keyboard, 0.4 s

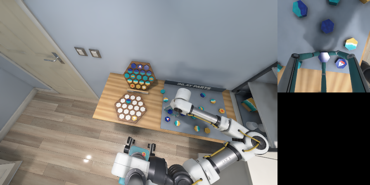R 263 855 279, 0 100 0, -54 0 -84, 37, tips 0 -23 200, 21 13 200, -23 13 199. Base. Camera 879, 0 88 47, 100 1 0

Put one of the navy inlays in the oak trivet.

> a4 r18 w1 x17 thumb 0 6 -3 index -7 -4 -3 middle 8 -3 -3
